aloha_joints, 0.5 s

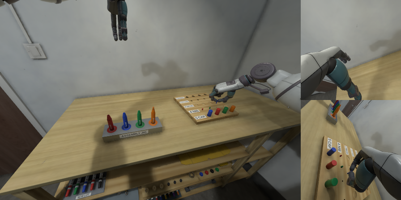R joints -7 75 57 100 105 -68 -56, 592 -669 915, 25 -12 -96, 68 73 8, 0, tips 24 44 134, 28 67 136, 8 54 85. L joints 148 6 -71 69 70 -100 58, 818 -144 1276, 0 0 -100, -100 0 0, 119, tips 22 14 152, 30 -130 154, 6 -130 154. Torso joints 290. Base. Camera 257 -38 1262, 78 -35 -52, -41 -91 0
[2.581, 0.110, -1.234, 1.200, 1.215, -1.753, 1.014, 1.00, 0.022, 0.014, 0.152, 0.030, -0.130, 0.154, 0.006, -0.130, 0.154, -0.114, 1.307, 0.997, 1.743, 1.826, -1.180, -0.980, 0.00, 0.024, 0.044, 0.134, 0.028, 0.067, 0.136, 0.008, 0.054, 0.085, 0.290, 0.000, 0.000, 0.000]

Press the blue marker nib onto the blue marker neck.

[2.581, 0.110, -1.234, 1.201, 1.215, -1.753, 1.014, 1.00, 0.022, 0.014, 0.152, 0.030, -0.130, 0.154, 0.006, -0.130, 0.154, -0.110, 1.358, 0.998, 1.985, 1.710, -1.110, -0.649, 0.00, 0.025, 0.047, 0.132, 0.028, 0.064, 0.134, 0.008, 0.054, 0.085, 0.290, 0.000, 0.000, 0.000]
